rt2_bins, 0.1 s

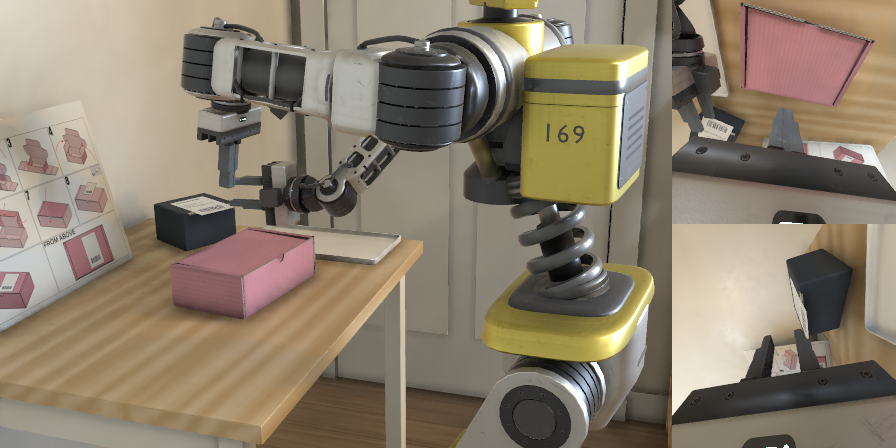R 621 -230 113, 100 6 -6, -6 3 -100, 30. L 524 -76 181, 14 1 -99, 0 100 1, 0. Base. Camera -305 1020 510, 47 -83 -29, -87 -49 -3

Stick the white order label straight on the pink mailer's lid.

0 128 128 120 127 128 130 186 128 128 128 128 128 128 255 128 128 128
